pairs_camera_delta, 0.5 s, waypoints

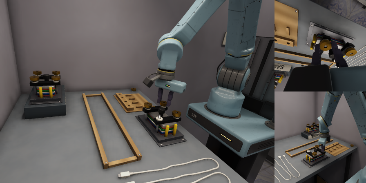R 91 33 609, -11 93 35, 83 28 -48, 27. Camera 318, 11 -93 -34

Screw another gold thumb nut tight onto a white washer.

position x=+10 y=-1 z=+6 rotation rx=-5.7 ry=+48.3 rz=+18.3 grip=-9
